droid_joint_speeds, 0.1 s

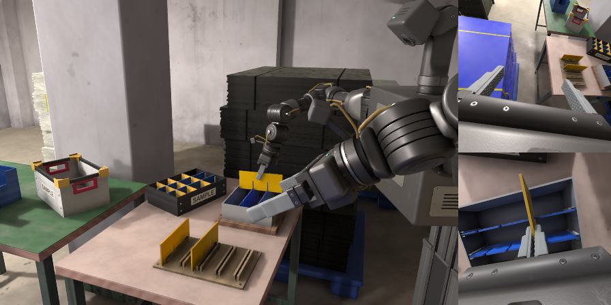R joints 85 82 -100 117 -64 -23 -40, 423 -530 138, 31 -11 -94, -33 -94 0, 3. L joints 74 87 -35 134 -67 6 -64, 464 389 456, 73 -39 -56, -48 -88 -1, 110. Torso joints 793. Camera 522 887 681, 2 -96 -30, -100 -2 0

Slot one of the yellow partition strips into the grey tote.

[-0.31, -0.07, -0.13, -0.12, 0.49, -0.20, -0.19, 1.00, 0.00, -0.01, 0.00, -0.01, -0.01, -0.01, 0.00, 0.00, 0.000]
